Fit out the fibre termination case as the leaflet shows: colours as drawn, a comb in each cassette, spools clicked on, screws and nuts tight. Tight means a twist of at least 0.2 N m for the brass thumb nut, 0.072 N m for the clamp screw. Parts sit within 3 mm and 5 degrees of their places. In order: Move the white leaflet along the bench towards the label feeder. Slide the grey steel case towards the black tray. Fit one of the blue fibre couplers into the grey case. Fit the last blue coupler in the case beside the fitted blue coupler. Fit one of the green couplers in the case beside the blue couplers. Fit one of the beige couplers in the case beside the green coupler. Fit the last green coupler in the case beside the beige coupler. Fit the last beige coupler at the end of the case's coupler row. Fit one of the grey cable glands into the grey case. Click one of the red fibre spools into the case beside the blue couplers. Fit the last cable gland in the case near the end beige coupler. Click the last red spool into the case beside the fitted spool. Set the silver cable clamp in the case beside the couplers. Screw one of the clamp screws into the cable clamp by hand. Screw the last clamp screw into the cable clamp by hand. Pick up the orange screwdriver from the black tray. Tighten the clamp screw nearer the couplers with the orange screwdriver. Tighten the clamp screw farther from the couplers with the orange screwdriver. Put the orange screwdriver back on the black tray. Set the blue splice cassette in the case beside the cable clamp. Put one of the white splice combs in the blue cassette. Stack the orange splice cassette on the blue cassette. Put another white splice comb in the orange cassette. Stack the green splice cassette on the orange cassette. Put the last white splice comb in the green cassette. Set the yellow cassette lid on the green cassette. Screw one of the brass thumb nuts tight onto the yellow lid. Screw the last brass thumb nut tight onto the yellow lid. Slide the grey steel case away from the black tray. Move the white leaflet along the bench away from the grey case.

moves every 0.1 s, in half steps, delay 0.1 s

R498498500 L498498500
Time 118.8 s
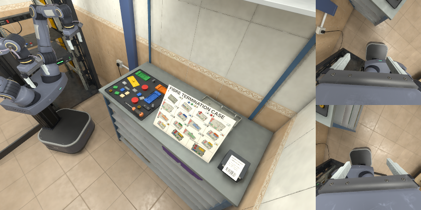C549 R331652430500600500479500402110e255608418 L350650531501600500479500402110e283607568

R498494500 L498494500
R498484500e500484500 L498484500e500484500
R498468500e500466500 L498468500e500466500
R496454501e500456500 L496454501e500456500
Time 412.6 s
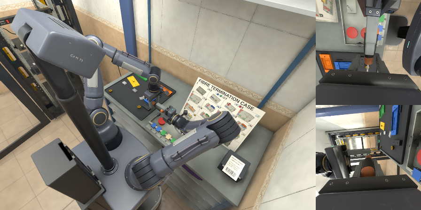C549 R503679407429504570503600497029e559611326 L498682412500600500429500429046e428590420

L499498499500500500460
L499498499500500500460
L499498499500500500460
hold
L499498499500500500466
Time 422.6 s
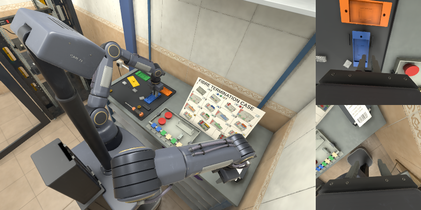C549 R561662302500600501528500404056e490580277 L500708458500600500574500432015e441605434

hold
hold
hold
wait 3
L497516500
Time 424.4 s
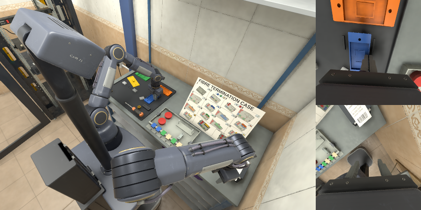C549 R561662302500600501528500404056e490580277 L500719459500600500574500432002e445610437

L499448499500502500500
L501422496500504500500
L504412487500508500500e475468480
L517432469500518500500
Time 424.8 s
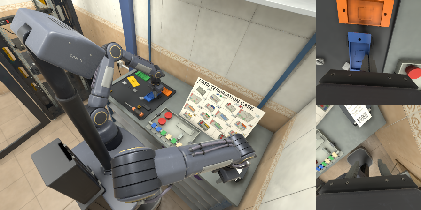C549 R561662302500600500528500404056e490580277 L500712458500600500573500432002e442605434

L528464451500530500500
L535486441499536501500
L535494441500536500500
L535498441500536500500
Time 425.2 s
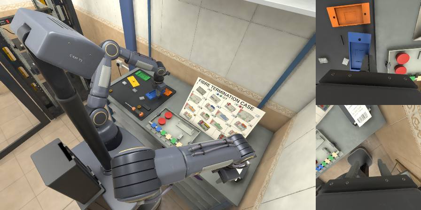C549 R561662302500600500528500404056e490580277 L506700449500600500558500418002e441602431

L536498440500536500500
L533500442499534499500
L535500441499536499500
L535498441500536500500
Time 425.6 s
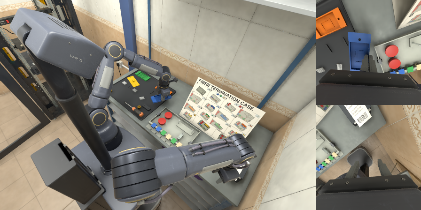C549 R561662302500600501528500404056e490580277 L514700437500600500534500406002e447602429

L533498442500536500500
L535498441500536500500
L535498441500536500500e531514495
L535498441499536499500
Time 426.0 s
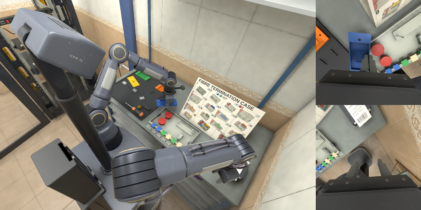C549 R561662302500600501528500404056e490580277 L521700426499600500510500401002e454604427

L533500442499536499500
L533498442501536499500
L533498442501534499500
L535498441500536500500
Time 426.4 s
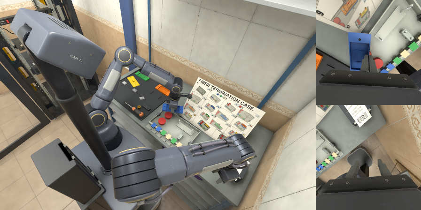C549 R561662302500600501528500404056e490581277 L530700411500600500480500402002e461607425

L533498442500536500500
L533498442499536499500
L532500444499534499500
L533500442500534500500
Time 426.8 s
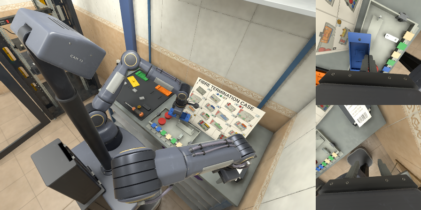C549 R561662302500600501528500404056e490581277 L538700399500600500454500411002e470610420

L530502448500532500500
L522506462500524500500
L513510476500516497500
L504506487
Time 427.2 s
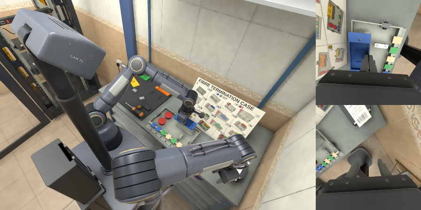C549 R561662302500600501528501404056e490581277 L545701388499600500435499424002e478614415

L499502496500502500500
hold
hold
hold
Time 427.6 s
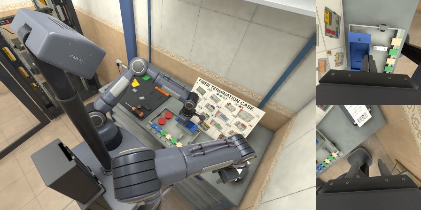C549 R561662302500600501528501404056e490581277 L546702386500600500432500426002e479614415

hold
L496498501
hold
L496498501
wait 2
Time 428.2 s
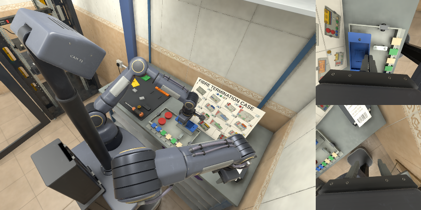C549 R561662302500600501528501404056e490581277 L545702387500600500432500426002e479614415

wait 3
L499500499
L500504500499500499500
L500506500
L500508500
L499510499
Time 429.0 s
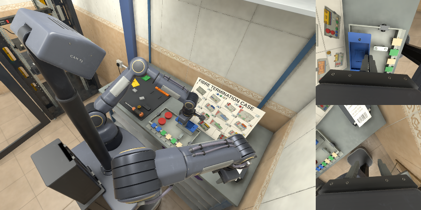C549 R561662302500600501528501404056e490581277 L546703387500600499432500426002e479615415

L497510500e504510507
L497508500
L497508500
L497510500
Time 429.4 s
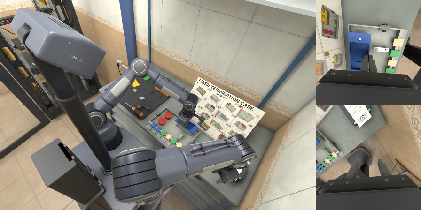C549 R561662302500600501528501404056e490580277 L546705387500600499432500426002e480617416

L497510500
L497508500
L497508500
L497508500
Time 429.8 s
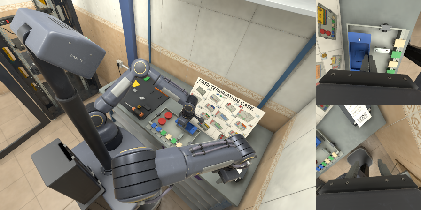C549 R561662302500600501528501404056e490580277 L546707386500600499432500426002e480618416

L497508500
L497508500
L497510500
L497510500
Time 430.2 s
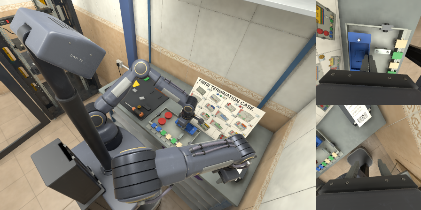C549 R561662302500600501528501404056e490580277 L546710386500600499432500426002e481618416

L497510500
L497508500
L497508500
L497508500
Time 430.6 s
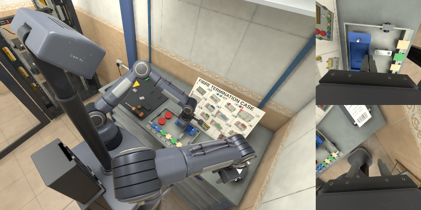C549 R561662302500600501528501404056e490580277 L546712386500600499432500426002e482620416

L497510500
L497510500
L497508500
L497508500
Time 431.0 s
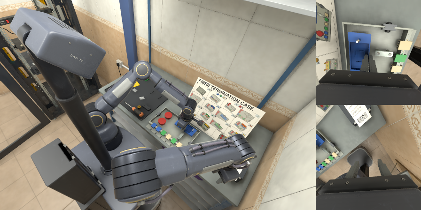C549 R561662302500600501528501404056e490580277 L546714386500600499432500426002e482621416

L497510500
hold
L497502500
hold
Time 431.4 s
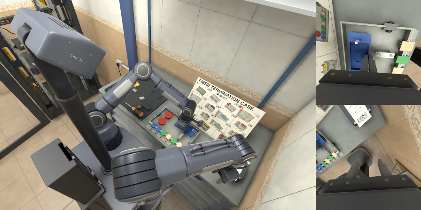C549 R561662302500600501528501404056e490580277 L546716386500600500432500426002e483622416

hold
L497498500500500500500
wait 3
L499500499500500500511
hold
L497500500499502499500
hold
L499500501
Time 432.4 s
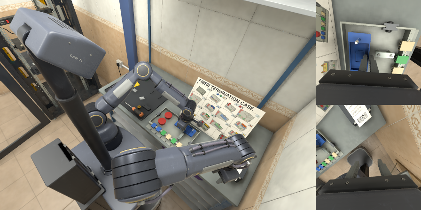C549 R561662302500600501528501404056e490580277 L546716386500600499432500427007e483622416

hold
hold
hold
L497474500
L496448501500500500535
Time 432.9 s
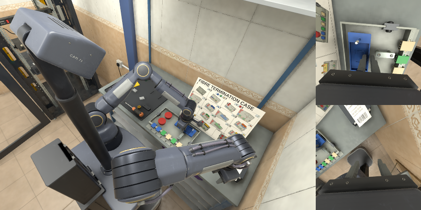C549 R561662302500600501528501404056e490580277 L546716387500600499432499427013e483622416

L481432515500502500500
L466432533500506500500
L443452556500512500500
L428480570500516500500
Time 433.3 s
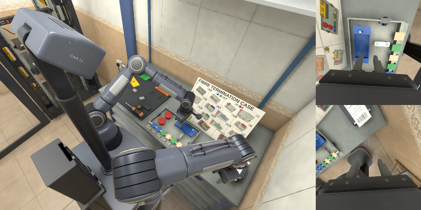C549 R561662302500600501528501404056e490580277 L543704390500600499431500428030e476614418

L421496580500516500500e424480551
L423498578500516500500e424486549
L423498575501516501500e425486540
L421498577501516501500
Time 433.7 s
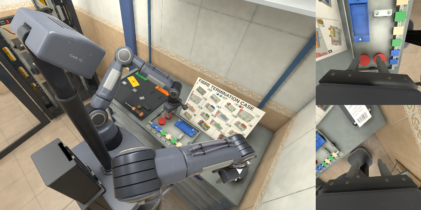C549 R561662302500600501528501404056e490580277 L525701408500600500421500438048e460609429

L421498577500516500500
L421498580500516500500
L425500575500516500500
L424500577500516500500
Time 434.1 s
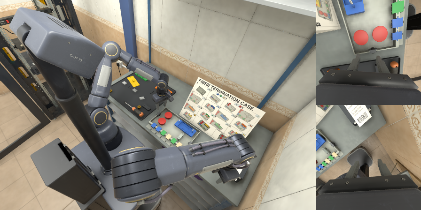C549 R561662302500600501528501404056e490580277 L508701425501600500415500448048e442606435

L421498577500516500500
L423498575501516501500e429498508
L424498577501516501500
L424500577500516500500
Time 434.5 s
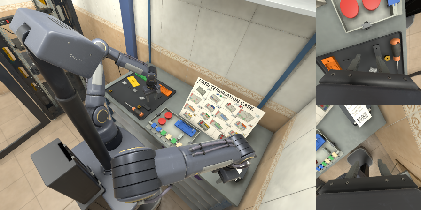C549 R561662302500600501528501404056e490580277 L492701442500600500409500459048e426604437

L427502574500516500500
L433508568500514500500
L448522550500512500500
L467534529501508501500
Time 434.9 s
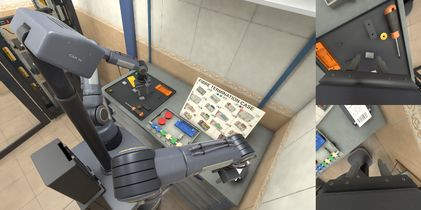C549 R561662302500600501528500404056e490580277 L477703458500600500405500469048e413604437

L483538514
L493538504
L499522499
L500506497
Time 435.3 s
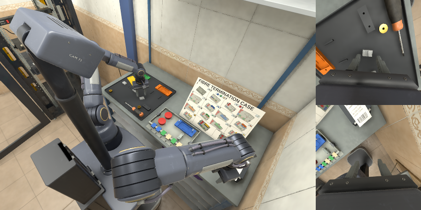C549 R561662302500600500528500404056e490580277 L473711460499600500404499472048e412608440

L499498499
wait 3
L500498497
hold
L500498497
hold
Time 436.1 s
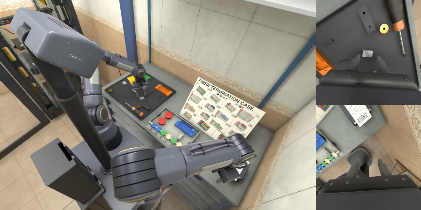C549 R561662302500600500528500404056e490580277 L474711460500600500404500472048e413609440

hold
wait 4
L501518499
L503536500500502497500
L503540500
